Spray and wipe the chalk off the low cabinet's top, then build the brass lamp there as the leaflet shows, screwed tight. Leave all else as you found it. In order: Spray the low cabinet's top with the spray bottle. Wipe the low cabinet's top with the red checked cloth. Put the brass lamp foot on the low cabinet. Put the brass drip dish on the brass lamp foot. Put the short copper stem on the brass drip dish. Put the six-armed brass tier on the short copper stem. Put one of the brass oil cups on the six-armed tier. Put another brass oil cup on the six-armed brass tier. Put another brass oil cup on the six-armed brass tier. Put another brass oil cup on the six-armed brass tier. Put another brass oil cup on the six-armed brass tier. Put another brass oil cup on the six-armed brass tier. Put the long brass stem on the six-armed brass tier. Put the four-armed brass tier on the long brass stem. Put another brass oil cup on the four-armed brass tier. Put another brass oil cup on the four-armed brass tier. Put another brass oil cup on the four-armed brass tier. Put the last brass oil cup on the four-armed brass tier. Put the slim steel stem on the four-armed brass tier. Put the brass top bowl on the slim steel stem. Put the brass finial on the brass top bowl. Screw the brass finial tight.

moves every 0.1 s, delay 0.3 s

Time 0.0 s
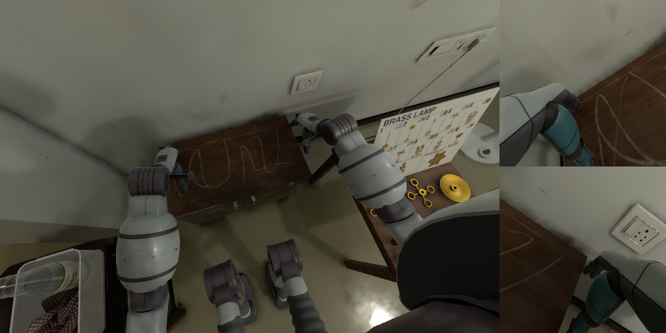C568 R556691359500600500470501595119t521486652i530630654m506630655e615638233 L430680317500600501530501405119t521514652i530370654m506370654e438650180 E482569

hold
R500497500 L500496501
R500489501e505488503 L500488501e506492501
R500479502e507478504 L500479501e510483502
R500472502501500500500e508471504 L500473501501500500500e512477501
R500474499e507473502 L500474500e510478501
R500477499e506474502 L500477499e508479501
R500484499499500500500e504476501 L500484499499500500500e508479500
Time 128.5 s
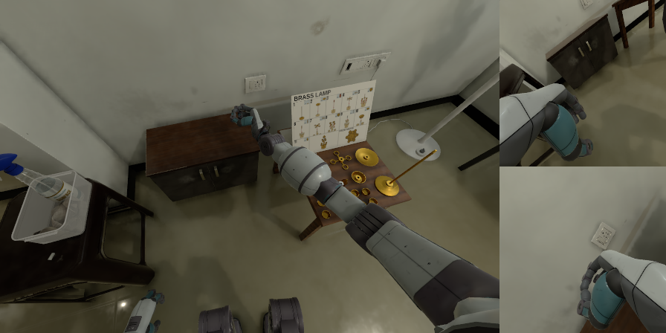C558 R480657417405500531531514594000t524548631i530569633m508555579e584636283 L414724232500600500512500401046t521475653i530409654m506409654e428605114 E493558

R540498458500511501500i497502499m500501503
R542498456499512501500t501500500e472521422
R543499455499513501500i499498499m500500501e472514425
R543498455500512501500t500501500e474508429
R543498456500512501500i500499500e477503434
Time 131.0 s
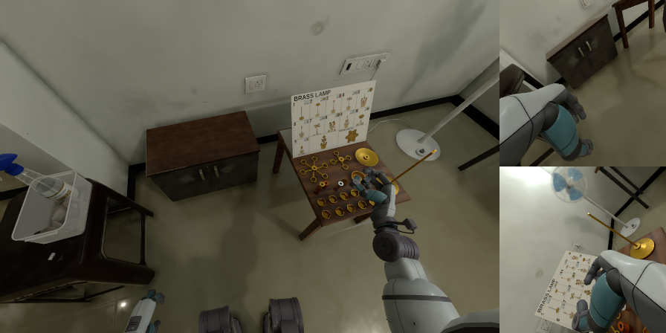C558 R600652336444501583582517555021t524529633i525587635m508554593e593635166 L413724233500600500512500401046t521475653i530409654m506409654e428605114 E493558

R561500497501498500500e569451513
R561500499501498499500e565449520
R561501502501497499500e561447527
R561500504500496499500
R561501507500495500500
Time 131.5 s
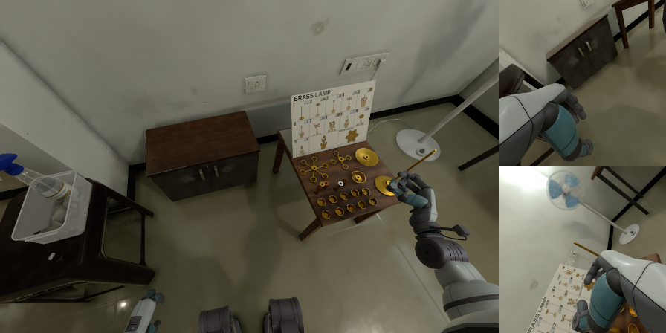C558 R630652333443500582581516556021t524529633i525587635m508554593e628613167 L413724233500600500512500401046t521475653i530409654m506409654e428605114 E493558

R560501508501495500500
R551501508501496499500
R539500507500497499500
R523500504500498500500
R510500502
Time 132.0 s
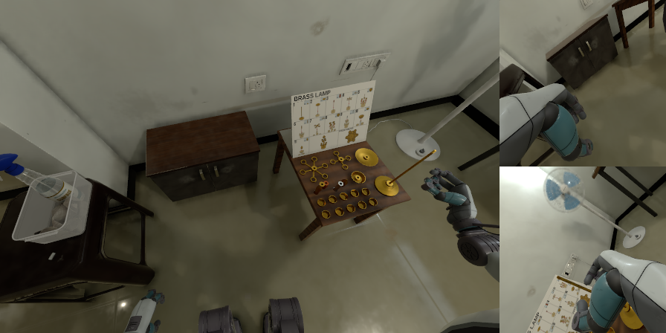C558 R660652335436500577576514563021t524529633i525587635m508554593e656587185 L413724233500600500512500401046t521475653i530409654m506409654e428605114 E493558

R502501500
hold
hold
hold
R494500507
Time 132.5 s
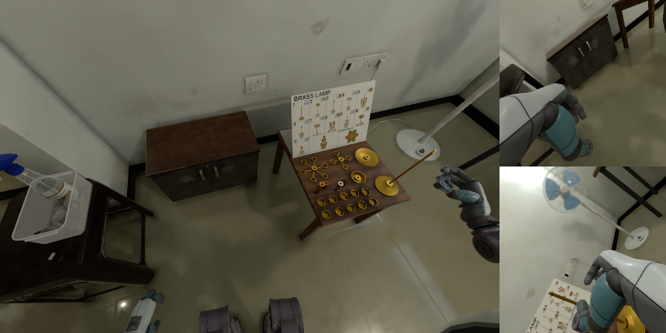C558 R668652336434500575574514565021t524529633i525587635m508554593e662581194 L413724233500600500512500401046t521475653i530409654m506409654e428605114 E493558

R488500514
R483500520
R483500521
R484500519
R486500517
R488500514
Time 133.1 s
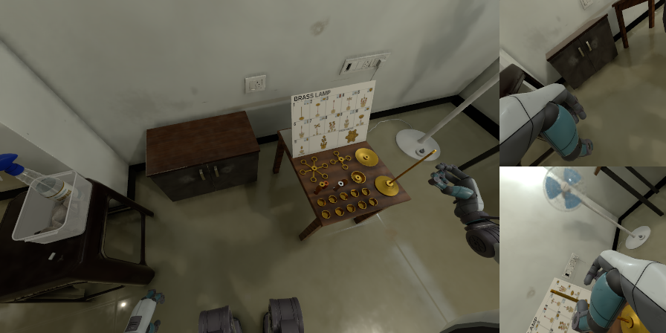C558 R665652341434499575575514565021t524529633i525587635m508554593e661584196 L413724233500600500512500401046t521475653i530409654m506409654e428605114 E493558

R489500512
hold
R498500502
R500500500
Rt500501500i500498500
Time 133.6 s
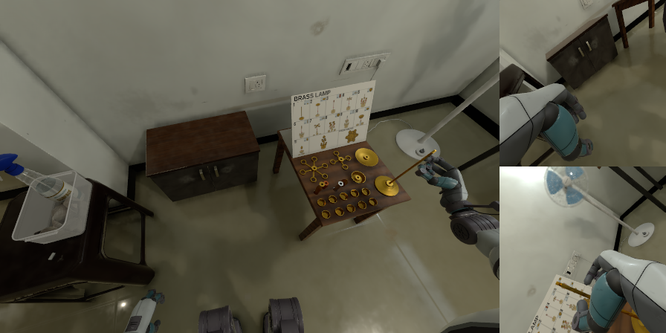C558 R658652349434500575575514565021t524529633i525587635m508554593e659589199 L413724233500600500512500401046t521475653i530409654m506409654e428605114 E493558

Rt500504500i500495500
hold
Rt500504500i500495500
Ri500495500
Rt500502500i501495500
Rt500502500i501495500
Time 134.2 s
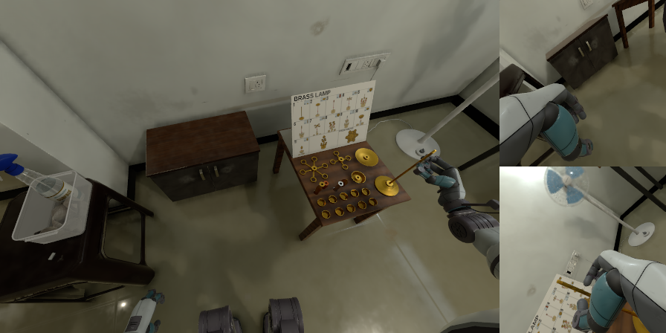C558 R657652350434500575575514565017t524532633i526583635m508554593e659590199 L413724233500600500512500401046t521475653i530409654m506409654e428605114 E493558

Rt500503500i501495500
Rt500503500i500495500
Rt500504500i500495500
Ri500495500
Rt500504500i501495500
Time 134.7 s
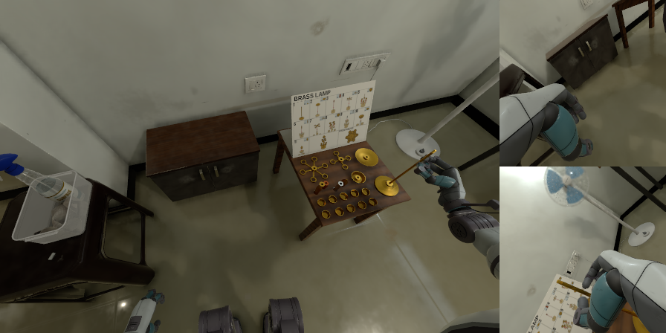C558 R657652350434500575575514565009t524536633i527576635m508554593e659590199 L413724233500600500512500401046t521475653i530409654m506409654e428605114 E493558

Rt500504500i501495500
Rt500504500i500499500
Rt500504500i500501500
Rt500504500
Rt500505500
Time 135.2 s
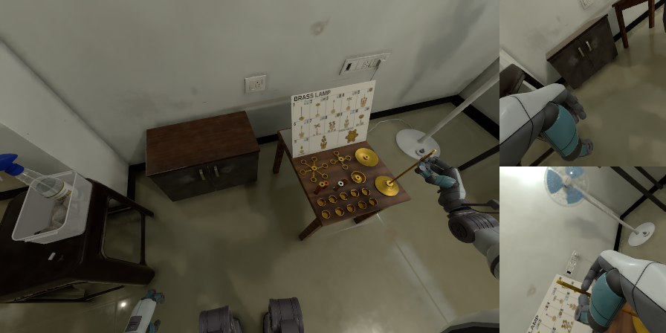C558 R657652350434500575575514565000t524541633i527569636m508554593e659590199 L413724233500600500512500401046t521475653i530409654m506409654e428605114 E493558

Rt500505500
Rt500504500
Rt500502498i500496498m500500499
Rm500500497
Rt501502498i501495498
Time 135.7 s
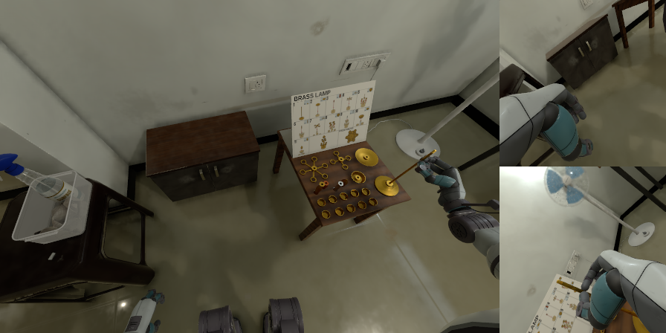C558 R657652350434500575575514565000t524547634i527570636m508554593e659590199 L413724233500600500512500401046t521475653i530409654m506409654e428605114 E493558

Rt501503499m500500497
Ri501496498
Rt501504499i501495498m500500498
Rt501505498m500500498
hold
Rt501506497i501494496
hold
Rt501507497i501492496m500500499
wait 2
Rt501508496i501491495m500500498
hold
Rt502510495i502490494
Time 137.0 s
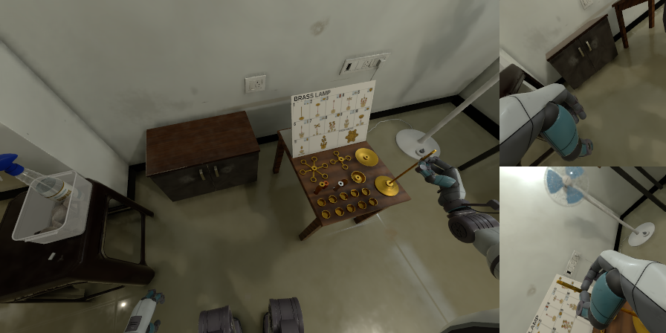C558 R657652350434500575575514565000t524548633i527568636m509554586e659590199 L413724233500600500512500401046t521475653i530409654m506409654e428605114 E493558

hold
Rt502511495i502489493m500500499
R500499500
R500493500t502512495i503488493m500500499
R500485500
R500473501t503512494i503486492m500500499
R498464501
R488458501500499499500t506514492i500486491m500501498
R476458501500498499500
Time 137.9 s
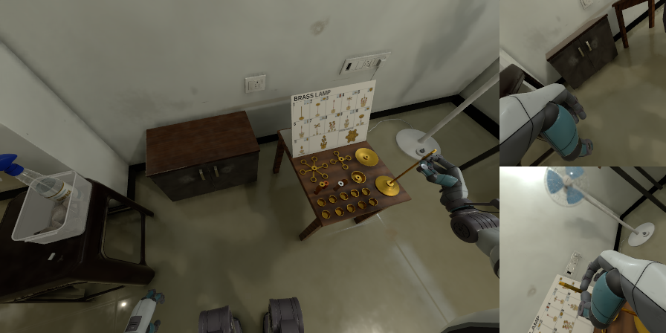C558 R657649349434500576575515565000t521548633i531568636m509554584e659589198 L413724232500600500512500401046t521475653i530409654m506409654e428605114 E493558

R460464503500496500500
R449475504501495500500t508515492i504484489
R441484505501494500500
R440489504501494500500
R440489505500494500500t508516491i504483488m500500499
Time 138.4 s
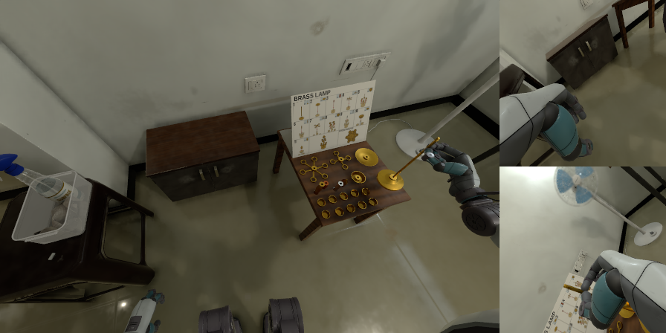C558 R646632351432500573572515567000t520549633i527569636m509555582e660583191 L413724233500600500512500401046t521475653i530409654m506409654e428605114 E493558

R440490504500494499500
R440489505500494499500
R440490505500494499500t508517490i504481487m500500499
R440491506500494500500
R440492507500494500500t508519489m500500498
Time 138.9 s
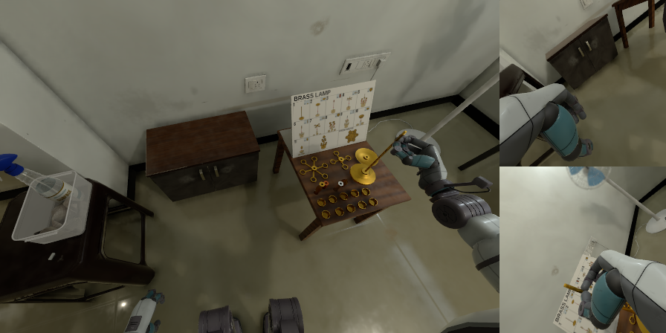C558 R616627353425500567566514574000t521549633i527569636m509555581e653596189 L413724232500600500512500401046t521475653i530409654m506409654e428605114 E493558

R440494510500494500500i504480486
R440495513500494499500
R441497515500494499500
R442498517500494499500
R443500519500494500500
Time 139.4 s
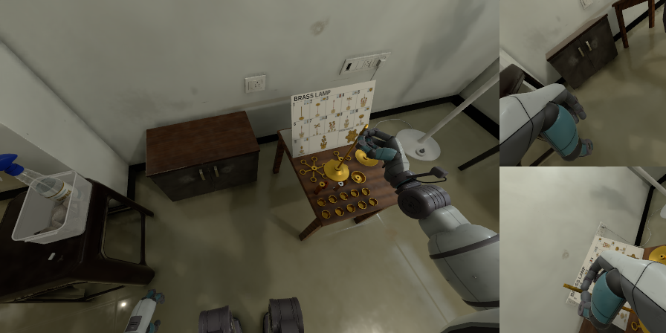C558 R586625357419500559558514580000t522549633i528568636m509555579e641614192 L413724233499600500512500401046t521475653i530409654m506409654e428605114 E493558

R443501521500495500500e472530534
R444504523500495499500e471528536
R445505526500495499500
R446506528500495499500
R447507529500495500500
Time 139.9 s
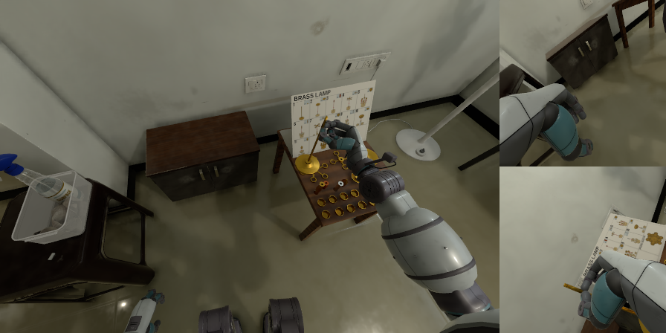C558 R557625366414499551551514585000t522549633i527568636m509555579e626631206 L413724232499600500512500401046t521475653i530409654m506409654e428605114 E493558

R448510530500495499500
R449510532500496499500
R450511534500496499500
R451512535499496500500
R453513536500496499500
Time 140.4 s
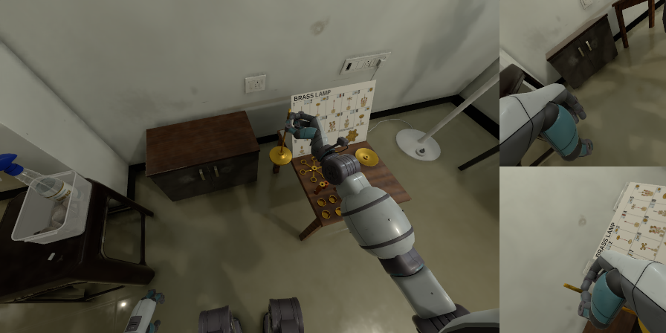C558 R530630380410499544543514589000t522549633i527568636m509555579e611642226 L413724232499600500512500401046t521475653i530409654m506409654e428605114 E493558

R453514536500496499500
R452513536500496499500t509519489
R452513536499497499500
R452513536499497499500
R453513534500496499500
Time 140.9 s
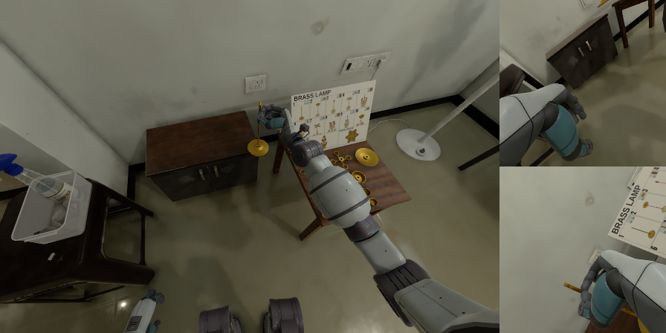C558 R506637398407499537536514592000t522549633i527568636m509555579e597646249 L413724232500600500512500401046t521475653i530409654m506409654e428605114 E493558

R459513531500497499500
R466515527499498499500
R475520518499498499500
R485522512
R495522505
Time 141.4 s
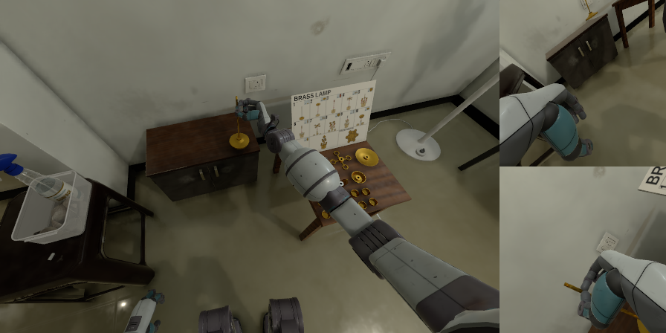C558 R484644414405499531531514594000t522549633i527568636m509555579e586641273 L413724232500600500512500401046t521475653i530409654m506409654e428605113 E493558

R499517502
R501512500
R502514499
R501514498
hold
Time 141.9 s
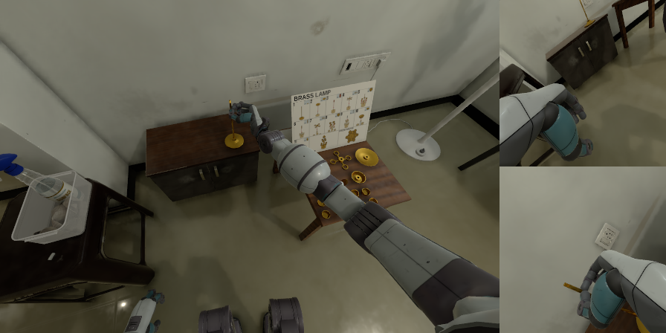C558 R478653419405499530529513595000t523549633i528568636m509555579e583636284 L413724233500600500512500401046t521475653i530409654m506409654e428605114 E493558

hold
hold
R501506498
R500501499
R500500499
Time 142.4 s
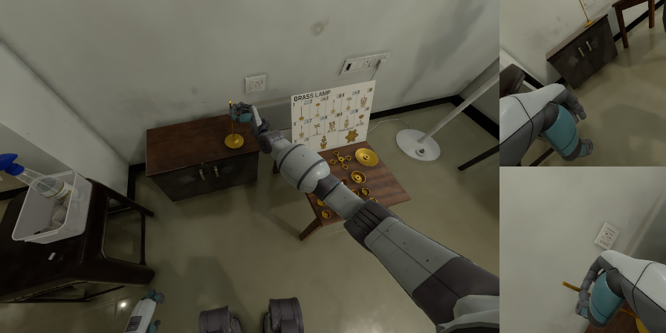C558 R478654420405499530529513595000t526549633i528568636m509555579e583635286 L413724233500600500512500401046t521475653i530409654m506409654e428605114 E493558

hold
hold
R500498500500500500500
hold
hold
hold
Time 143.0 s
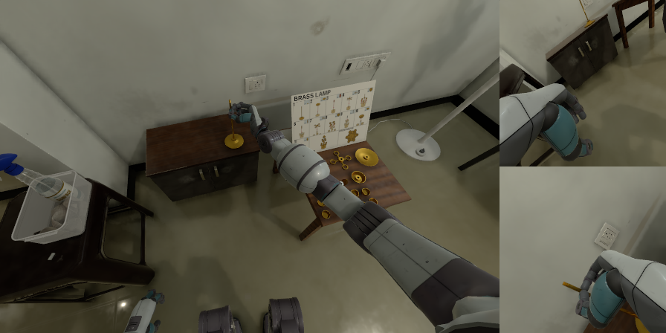C558 R478653419404500530529513595000t525549633i527568636m509555579e583636284 L413724232500600500512500401046t521475653i530409654m506409654e428605114 E493558

R500498500500500500500
hold
Rt505519490
hold
Rt504518490i504481486
R500500500t502509496i502490494
Rt501500500i500499500
Rt500499500i500501500
hold
Rt501499499i500501499
Rt501498500i500502500
Rt501494500i499507500m500500501
Rt500490501i499509499m500499507
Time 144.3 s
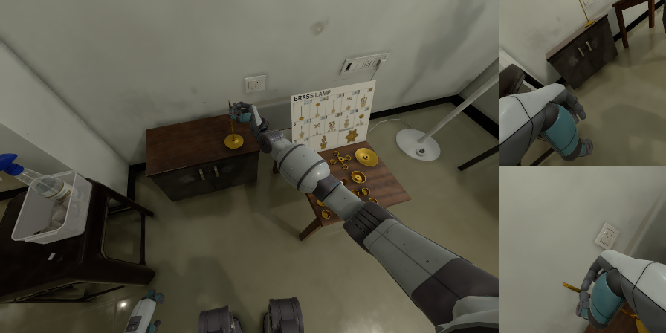C558 R478653420405500530529513595000t525547633i528569636m509555579e583636285 L413724233500600500512500401046t521475653i530409654m506409654e428605114 E493558

Rt499487500i498510499m500498509
Rt499488500i499510499m500499509
Rt499491501i499508500m500500507
Rt499496500m500501505
hold
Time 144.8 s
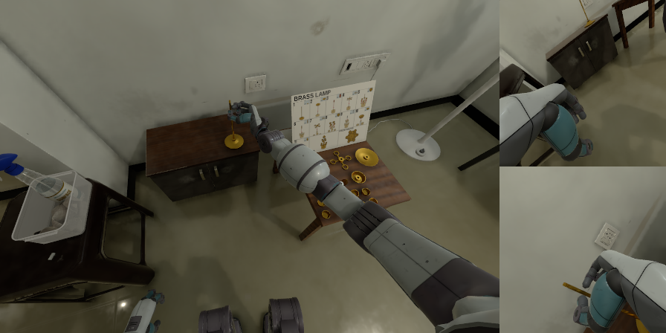C558 R478653420404500530529513595011t525535633i526580635m509554586e583636285 L413724233500600500512500401046t521475653i530409654m506409654e428605114 E493558

hold
R506501498
R516502495499500501500
R526502492
R532500490
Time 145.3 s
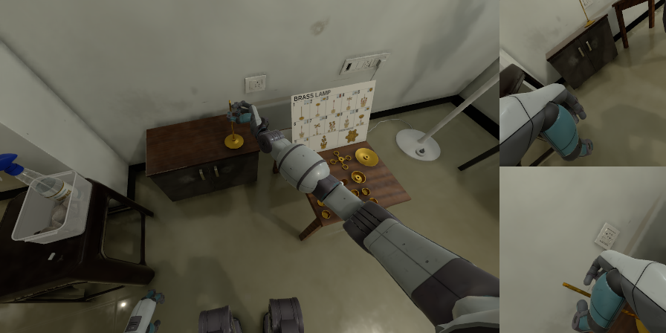C558 R478653420404500530529513595021t524529633i525586635m509554592e583636285 L413724233500600500512500401046t521475653i530409654m506409654e428605114 E493558

R538496487500500500500
R544492484500501499500
R547492478498502497500t500497500i499504500
R547494472497504495500t500496500
R546499466495505493500
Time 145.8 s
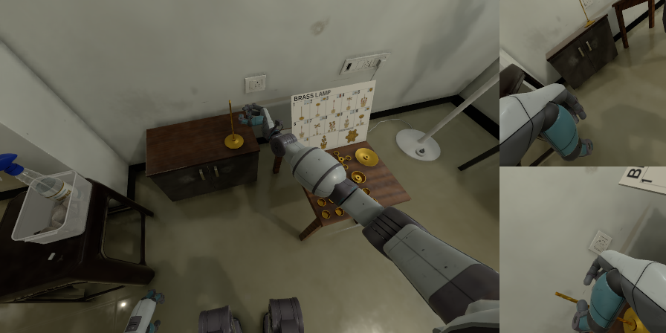C558 R493653415405500530530514594021t524529633i525586635m509555592e594634280 L414724233500600500512500401046t521475653i530409654m506409654e428605114 E493558

R545502463495506492500
R544503463495507491500e500518439
R544504463494508491500
R544504463494508491500
R544505462494507491500
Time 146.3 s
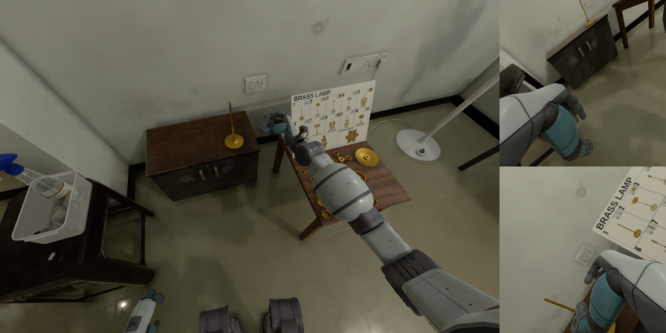C558 R516652399408513537539517590027t524526633i525590635m509555592e603642255 L413724233500600500512500401046t521475653i530409654m506409654e428605114 E493558

R543505463494507491500
R544506465494507491500
R545506468494506490500e515493462
R547507471494506489500e521489468
R549509476494505489500e523486473
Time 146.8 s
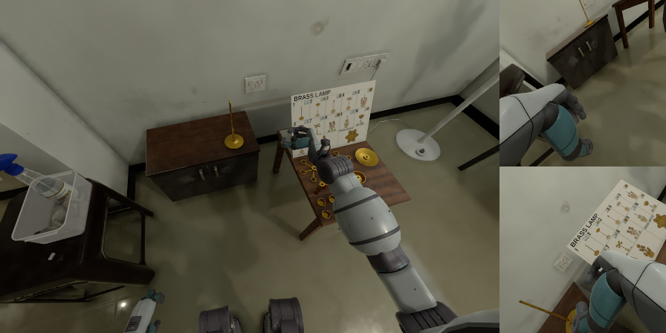C558 R538655381417532546553519583027t524526633i525590635m509555592e604646227 L413724233500600500512500401046t521475653i530409654m506409654e428605114 E493558

R550511479494505489500e524485478
R551511484493504489500e527482484
R552512488493503489500
R554512495494502488500
R554515499494501488500
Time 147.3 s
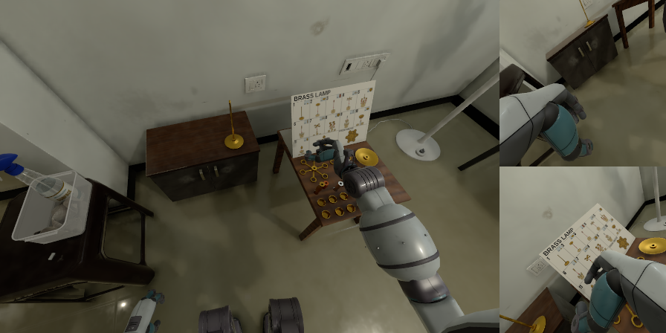C558 R563660368429551549564516575027t524526633i525590635m509555592e613641211 L413724233500600500512500401046t521475653i530409654m506409654e428605114 E493558

R554515504494501488500
R553516508494500489500e533476513
R552516512494499489500
R552516516494498489500
R551516518494498489500
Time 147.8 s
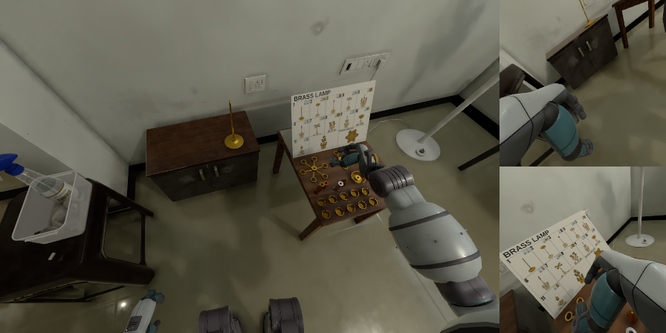C558 R591667366443569545569511572027t524526633i525590635m509555592e627631209 L413724233500600500512500401046t521475653i530409654m506409654e428605114 E493558

R551517520494498489500
R550517521495498489500e520478529
R550517521495498489500
R550517521495498489500
R549518520494498490500
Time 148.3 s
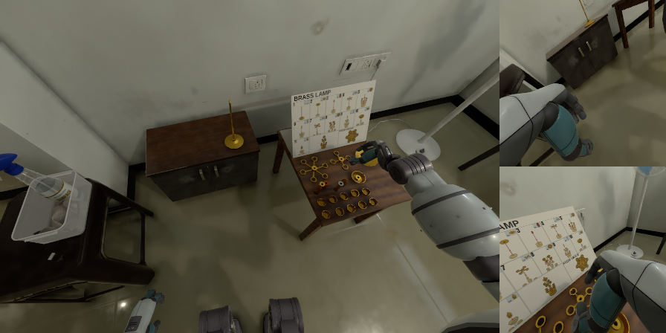C558 R617676374455582535567506574027t524526633i525590635m509555592e642619220 L414724233500600500512500401046t521475653i530409654m506409654e428605114 E493558

R549519518495498491500
R549521514496498492500
R542521507498499494500
R531517502499500496500
R517512499
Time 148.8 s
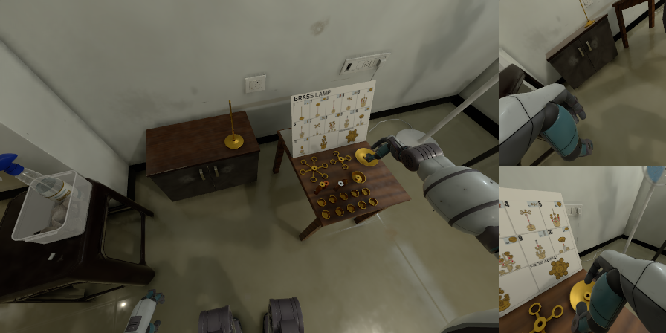C558 R642686383467591526565502576027t524526633i525590635m509555592e648610235 L414724233500600500512500401046t521475653i530409654m506409654e428605114 E493558

R507505499500500499500
hold
hold
hold
hold
